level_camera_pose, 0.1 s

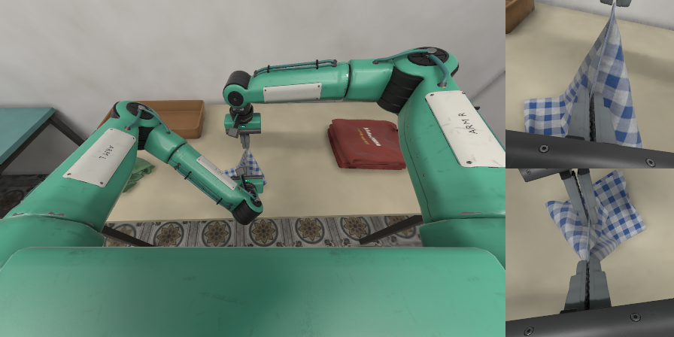R -25 451 420, 5 100 0, -100 5 1, 2. L -25 550 378, -5 37 93, 100 0 5, 3. Base. Head 0 55. Camera 1486, 0 82 57, 100 0 0
R494613355505600500400505501002 L494637345495537593600500505003 B500500500 E500500

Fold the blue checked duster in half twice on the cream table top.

R494612355505600500400505501000 L493639344495537593600500505006
